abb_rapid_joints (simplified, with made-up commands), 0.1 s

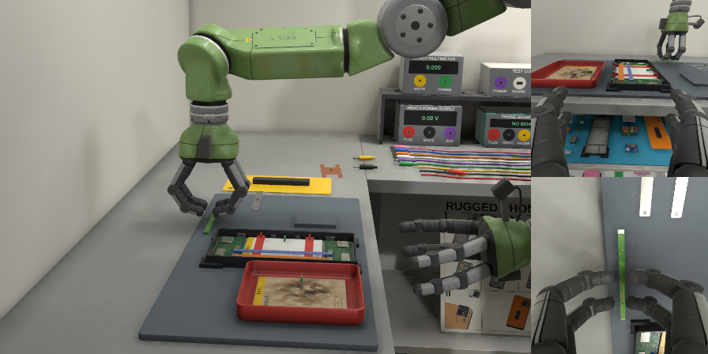R joints -2 25 27 35 147 105 -32, 608 -180 20, 0 0 -100, -100 0 0, 12, tips 18 -14 130, 18 14 131, -18 15 131, -18 -14 130. L joints -98 -21 7 80 64 115 -13, 303 4 27, 99 1 -17, 1 -100 0, 126, tips 18 74 147, 18 -74 147, -18 -74 146, -18 74 147. Torso joints 768. Base. Camera 428 1026 379, 7 -97 -24, -100 -8 1
T_ROB_R: MoveAbsJ [-1.8,24.7,27.0,35.2,146.9,105.3,-31.7], v10, fine, tool0;
T_ROB_R: g_MoveTo 12.1;
T_ROB_R: Set_thumb [18.4,-13.8,130.4];
T_ROB_R: Set_index [18.4,14.3,130.7];
T_ROB_R: Set_middle [-18.4,14.6,130.8];
T_ROB_R: Set_ring [-18.4,-14.1,130.1];
T_ROB_L: MoveAbsJ [-97.7,-21.5,7.4,80.5,64.2,114.6,-13.4], v10, fine, tool0;
T_ROB_L: g_MoveTo 126.1;
T_ROB_L: Set_thumb [18.4,73.6,147.0];
T_ROB_L: Set_index [18.4,-74.1,146.7];
T_ROB_L: Set_middle [-18.4,-73.9,146.2];
T_ROB_L: Set_ring [-18.4,74.2,146.6];
Set_torso [767.5];
Set_base [0.0,0.0,0.0];

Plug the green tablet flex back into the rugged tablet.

T_ROB_R: MoveAbsJ [-1.9,23.7,27.0,35.9,147.2,104.8,-31.5], v40, fine, tool0;
T_ROB_R: g_MoveTo 12.5;
T_ROB_R: Set_thumb [18.4,-13.8,130.5];
T_ROB_R: Set_index [18.4,14.3,130.3];
T_ROB_R: Set_middle [-18.4,14.5,130.9];
T_ROB_R: Set_ring [-18.4,-13.9,129.9];
T_ROB_L: Set_index [18.4,-73.6,146.9];
T_ROB_L: Set_middle [-18.4,-73.6,146.3];
T_ROB_L: Set_ring [-18.4,73.8,147.1];
